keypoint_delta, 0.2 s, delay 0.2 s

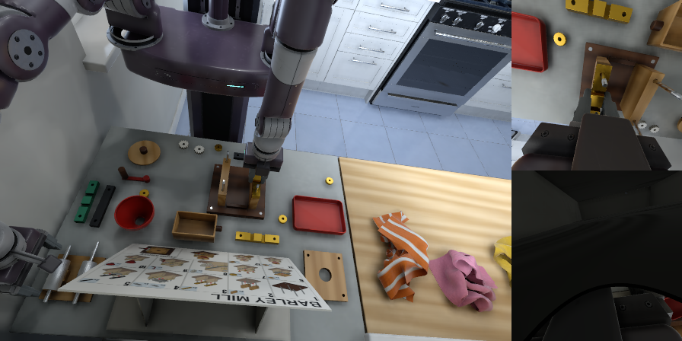R -368 639 130, -1 100 0, 5 0 100, 86. L 97 616 389, 0 100 0, -100 0 5, 23. Base. Camera 716, 12 83 55, 99 -15 0

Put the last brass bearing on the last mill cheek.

R500500500 L501502501487499500513499499
